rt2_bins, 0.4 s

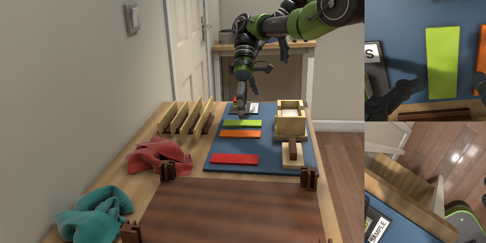R 632 -217 137, 24 2 -97, -47 -87 -13, 126, tips 0 -75 146, 12 74 147, -12 74 147. L 563 89 61, -5 3 -100, -27 96 4, 100, tips 0 62 146, 12 -106 126, -12 -4 144. Base. Camera 81 967 427, 60 -71 -37, -78 -62 -9

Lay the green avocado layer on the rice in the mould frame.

0 128 128 128 128 128 128 0 128 128 128 128 128 128 128 128 128 128 128 105 128 128 128 51 128 128 128 128 128 128 128 128 128 128 128 128
